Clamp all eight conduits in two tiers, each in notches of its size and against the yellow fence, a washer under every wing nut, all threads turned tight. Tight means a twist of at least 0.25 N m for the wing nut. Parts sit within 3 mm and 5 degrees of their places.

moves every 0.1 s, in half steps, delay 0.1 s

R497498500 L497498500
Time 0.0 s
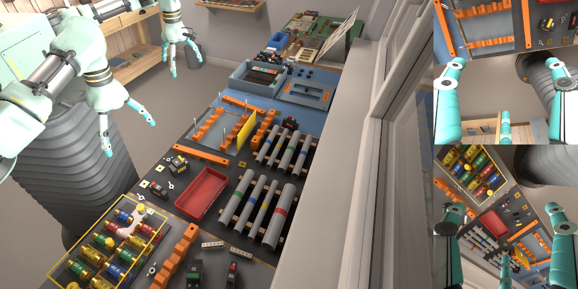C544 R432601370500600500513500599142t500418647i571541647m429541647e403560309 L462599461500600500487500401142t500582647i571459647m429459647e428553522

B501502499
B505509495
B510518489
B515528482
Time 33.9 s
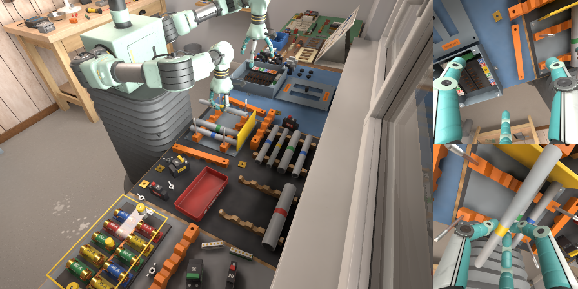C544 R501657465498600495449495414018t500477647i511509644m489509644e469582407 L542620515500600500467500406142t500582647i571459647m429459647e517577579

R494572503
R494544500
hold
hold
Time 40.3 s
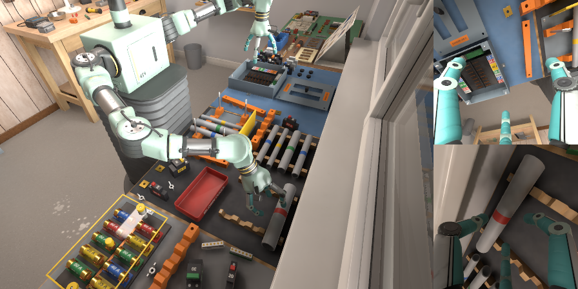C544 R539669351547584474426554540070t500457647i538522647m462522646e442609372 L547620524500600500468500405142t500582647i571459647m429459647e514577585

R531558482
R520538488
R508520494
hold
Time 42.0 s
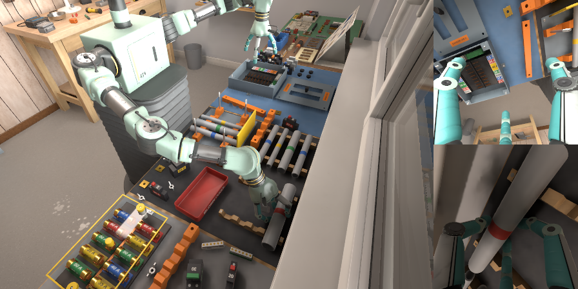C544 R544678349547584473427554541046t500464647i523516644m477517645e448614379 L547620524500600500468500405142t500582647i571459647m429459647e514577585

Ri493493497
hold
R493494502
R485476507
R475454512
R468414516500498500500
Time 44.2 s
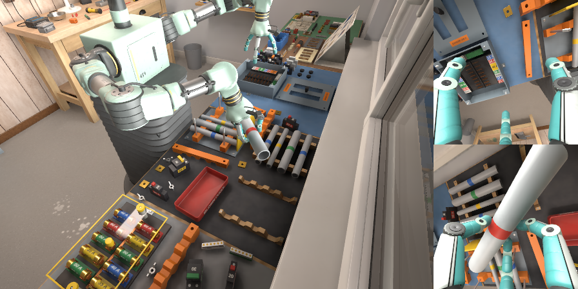C544 R523639411535594499410534473044t500464646i521517644m478517645e443582372 L547620524500600500468500405142t500582647i571459647m429459647e514577585

R458496654497448517500
R457496651497450517500
R457496651497450517500
R457496651496450516500
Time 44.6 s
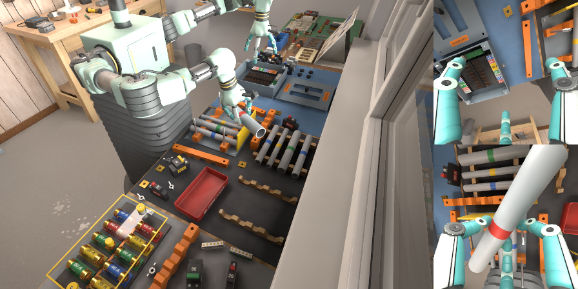C544 R516639434526596505418525449044t500464646i521517644m478517645e451579381 L547620524500600500468500405142t500582647i571459647m429459647e514577585

R459496652496450516500
R458498654496450516500
R457504651496450516500
R460526642496450516500
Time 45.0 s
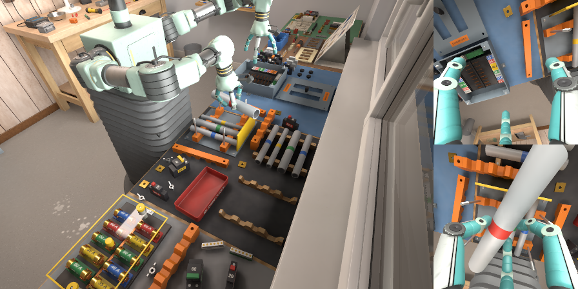C544 R510640458516598509433517428044t500464646i521517644m478517645e461576395 L547620524500600500468500405142t500582647i571459647m429459647e514577585

R464554627496454516500
R475592590496464513500
R484620554497474509500
R493624524
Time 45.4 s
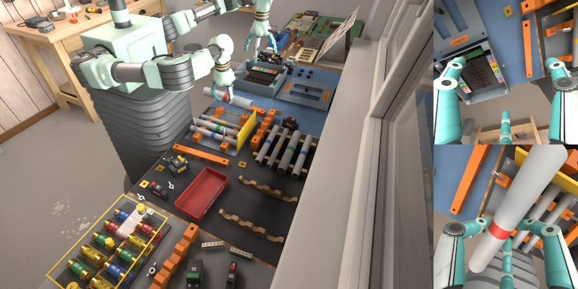C544 R506651474507599508449510415044t500464646i521517644m478517645e469582408 L547620524500600500468500405142t500582647i571459647m429459647e514577584

R496610510501492501500
R499576504
R499544501
R499520501
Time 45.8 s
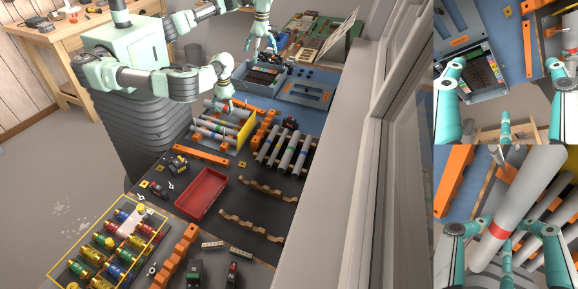C544 R506666476505599509452510413044t500464646i521517644m478517645e471592409 L547620524500600500468500405142t500582647i571459647m429459647e514577584

hold
hold
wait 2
R498512493
R501526490
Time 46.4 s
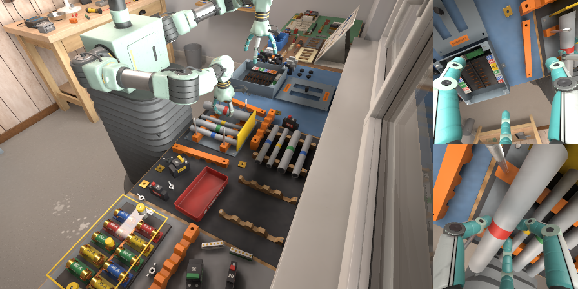C544 R506667476505599509452511413044t500464646i521517644m478517645e471593409 L547620524500600500468500405142t500582647i571459647m429459647e514577584

R504538487
R507538490
R510528490
R511514491
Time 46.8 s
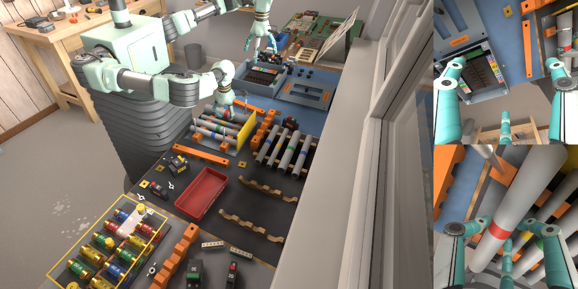C544 R507673474505599509452510413044t500464646i521517644m478517645e470597409 L547620524500600500468500405142t500582647i571459647m429459647e514577584

hold
Rt500513497i495493498
R500498497t500509498i499496499m501496499
Rt500501499i508501501m493500501
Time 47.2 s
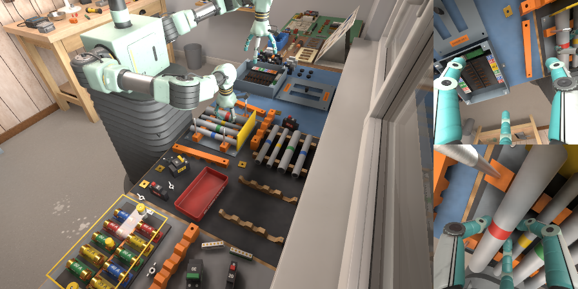C544 R508674474505599509452511413044t500464647i521517644m478517645e470598409 L547620524500600500468500405142t500582647i571459647m429459647e514577584

Rt500495500i513504502m487504502
Rt500494500i514504502m487504502
Rt500495500i513503502m488503501
Rt500498500i506501501m495501500
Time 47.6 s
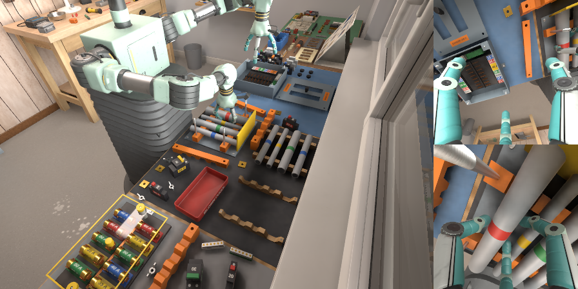C544 R509674473506599509452511413063t500459647i533520646m467521647e470598409 L547620524500600500468500405142t500582647i571459647m429459647e514577584

Ri501500500m499500500
hold
hold
R494452497t500505500i496498500m504498500
R494406494500502500500m504497500
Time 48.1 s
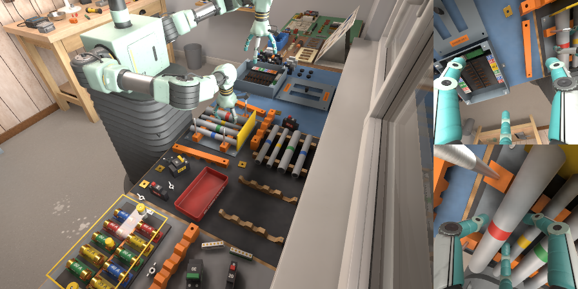C544 R509674473506599509452511413067t500458647i536521647m464521647e470597409 L547620524500600500468500405142t500582647i571459647m429459647e514577584

R494362492500506500500t500505500i496498500m504497500e494416489
R493350487500510500500t500505500i496498500m504497500e490408487
R484360465499518501500t500501500i499499500m501500500e477416466
R476378435500526503500t500507498i491495497m509495497
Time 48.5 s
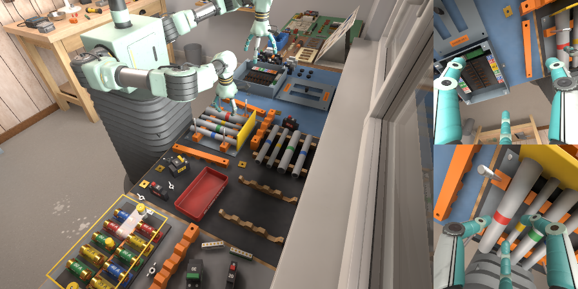C544 R508656472506599509449511415056t500465647i531518647m469518647e469584406 L547620524500600500468500405142t500582647i571459647m429459647e514577584

R466414400500534503500t500501500i498499500m502499500
R458446373500538503500t500508498i491495497m509495497
R452474359500540503500t500498501i502501501m498501501
R451488352499540504500t500498501i502501501
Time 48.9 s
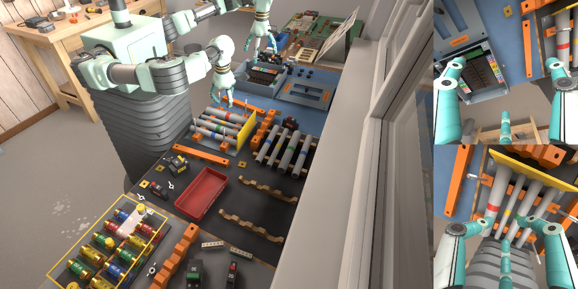C544 R504642457506600508435510425043t500470645i525515645m475514645e460577392 L547620524500600500468500405142t500582647i571459647m429459647e514577584

R451496352499540504500
R451498352499540504500
R451498352499540504500
R451498352499540504500
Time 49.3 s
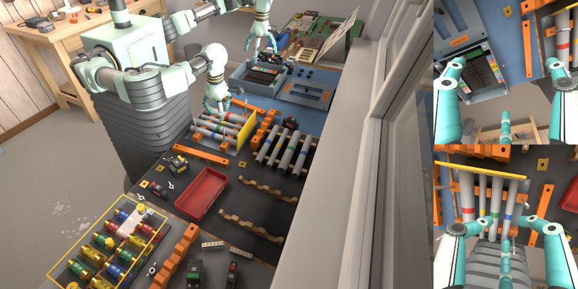C544 R497642435506600506420508440050t500467647i529517646m472516646e446577376 L547620524500600500468500405142t500582647i571459647m429459647e514577585

R451498352499540504500
R452498351499540501500
R452498351499540501500
R452498351499540501500
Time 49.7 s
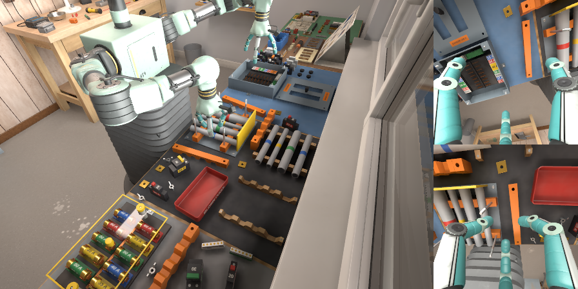C544 R490642412505600505409507459050t500467647i529517646m471516646e429577364 L547620524500600500468500405142t500582647i571459647m429459647e514577585

R451498352499540504500
R451498352499540504500
R451498352499540504500
R452498351497540503500
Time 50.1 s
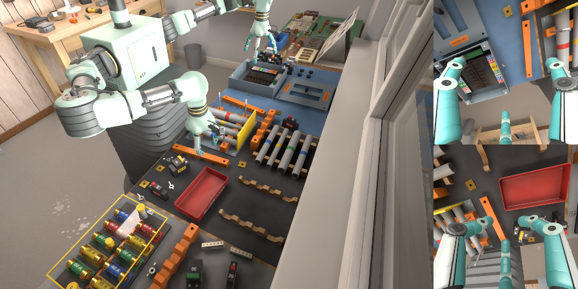C544 R483642389504600504402505479050t500467647i529517646m471516646e414578357 L547620524500600500468500405142t500582647i571459647m429459647e514577585

R451498352497540503500
R451498352497540503500
R451498352500540503500
R451498352500540503500
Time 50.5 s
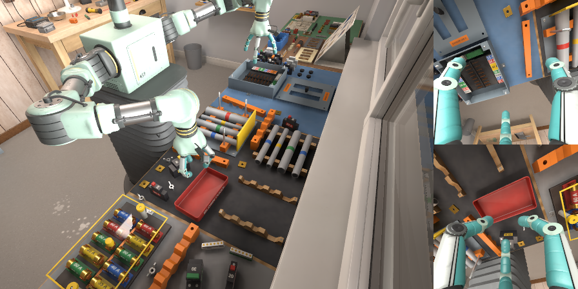C544 R476642366504600502400504500050t500467647i529517646m471516646e403579354 L547620524500600500468500405142t500582647i571459647m429459647e514577585

R452498351500540503500
R452498354497538503500
R452498354497540503500
R452498354497540503500
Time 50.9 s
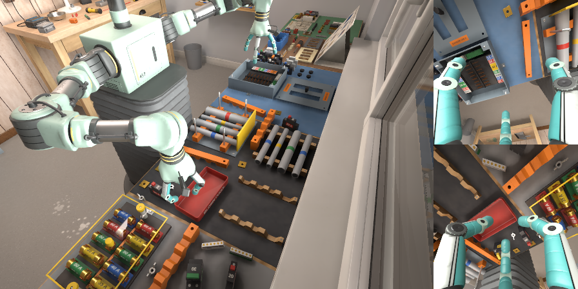C544 R469642343502600502402502521050t500467647i529517646m471516646e397580353 L547620524500600500468500405142t500582647i571459647m429459647e514577585

R452502354497538503500
R452512357499536504500
R460542375497532503500
R467572399499528501500
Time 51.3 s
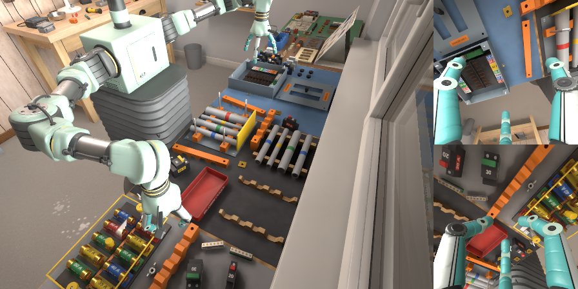C544 R462643321501600501409500540050t500467647i529517646m471516646e399582353 L547620524500600500468500405142t500582647i571459647m429459647e514577585

R478600437499520501500
R487606468
R491584489
R496552499
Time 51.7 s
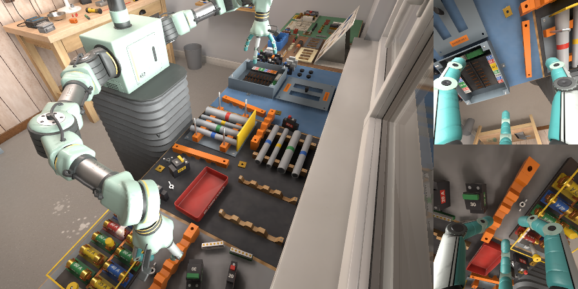C544 R459657310500600501413499550050t500467647i529517646m471516646e403590353 L547620524500600500468500405142t500582647i571459647m429459647e514577585

R499524501
hold
hold
hold
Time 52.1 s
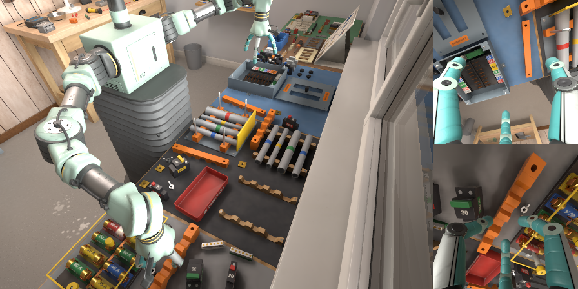C544 R459663310500600501413500550050t500467647i529517646m471516646e404592353 L547620524500600500468500405142t500582647i571459647m429459647e514577585

hold
hold
hold
R499496504
R499494504
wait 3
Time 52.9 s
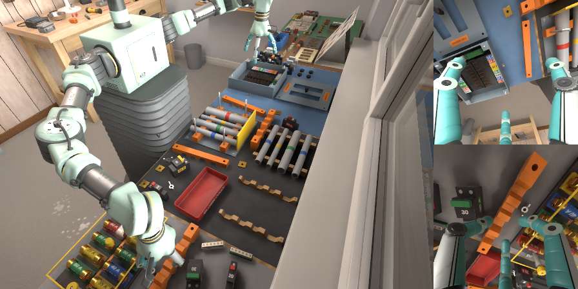C544 R459662310500600500413500550050t500467647i529517646m471516646e403592353 L547620524500600500468500405142t500582647i571459647m429459647e514577585

hold
R497532503
R499566504
R499588504
R500584503499500499500
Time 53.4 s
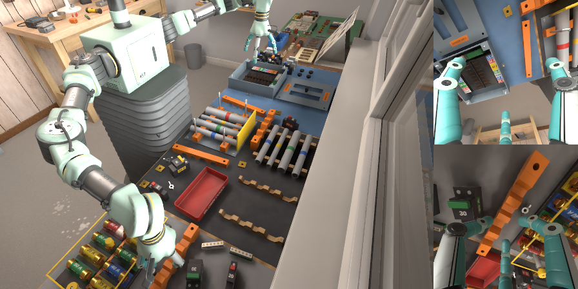C544 R459668310500600501413500550050t500467647i529517646m471516646e404596353 L547620524500600500468500405142t500582647i571459647m429459647e514577585

R499558501
hold
hold
hold
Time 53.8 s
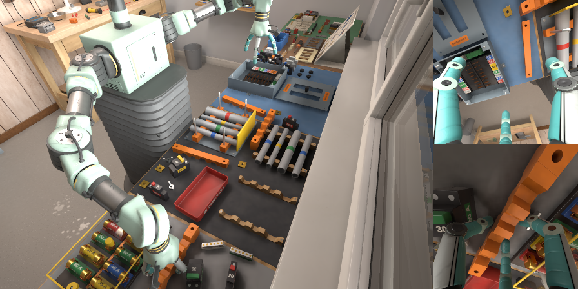C544 R459677310500600500413500550050t500467647i529517646m471516646e405600353 L547620524500600500468500405142t500582647i571459647m429459647e514577585

hold
hold
Rt500509500i493496500m507496500
Rt500512500i490494500m510495500
Rt500513500i490494500m510495500
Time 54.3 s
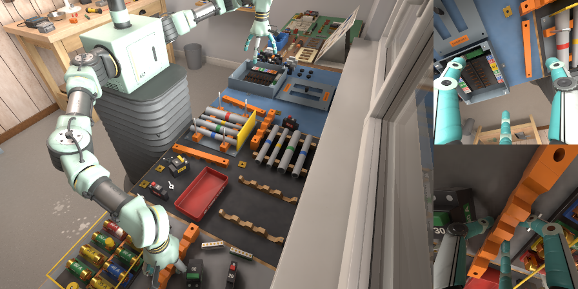C544 R459677310500600500413500550040t500473647i524514647m476514646e405600353 L547620524500600500468500405142t500582647i571459647m429459647e514577585

Rt500500499i496497500m510494500
Rt500504498i497497498m502497498
Rt500508496i493494496m504494496
Rt500511496
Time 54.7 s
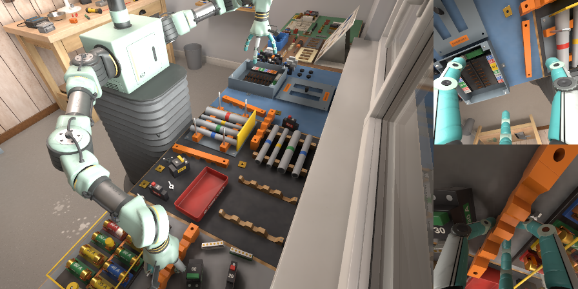C544 R459677310500600500413500550034t500473647i521513646m480513646e405600353 L547620524500600500468500405142t500582647i571459647m429459647e514577585

Rt500512496i494494497m505494497
Rt500510497
Ri495492497m504493498
hold
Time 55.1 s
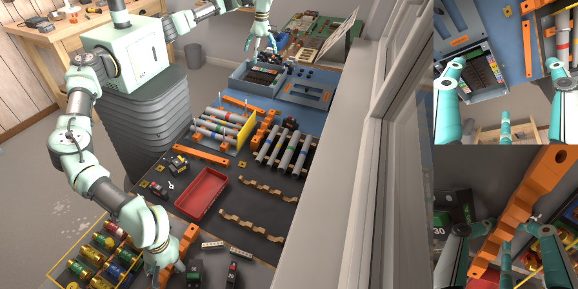C544 R459677310500600500413500550033t500474647i520513646m480513646e405600353 L547620524500600500468500405142t500582647i571459647m429459647e514577585

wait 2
Ri496492498
R497484503
R497464503
R499430501
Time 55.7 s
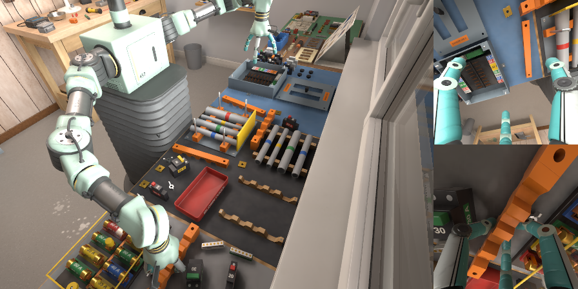C544 R459676310500600500413500550033t500473647i520513646m480513646e405600353 L547620524500600500468500405142t500582647i571459647m429459647e514577585

R499392501t500511496i497492497m502493498
R502372521i493495496m506495497
R507374554
R513400593
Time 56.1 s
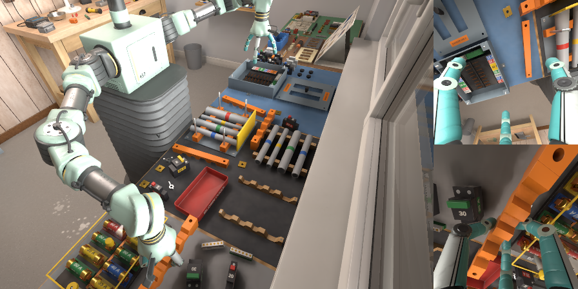C544 R459660312501600500413501550032t500474647i519513645m481513646e401590352 L547620524500600500468500405142t500582647i571459647m429459647e514577585

R516432624
R520456641
R521470651
R521478654e497486500
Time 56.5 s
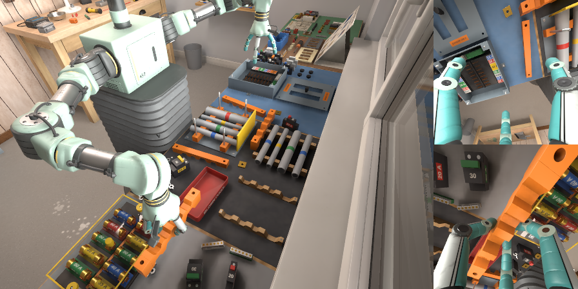C544 R462651331501600499413501550032t500474647i518513645m481513645e394586352 L547620524500600500468500405142t500582647i571459647m429459647e514577585

R523480655501498501500e509484503
R523482655
R523482655
R521482654
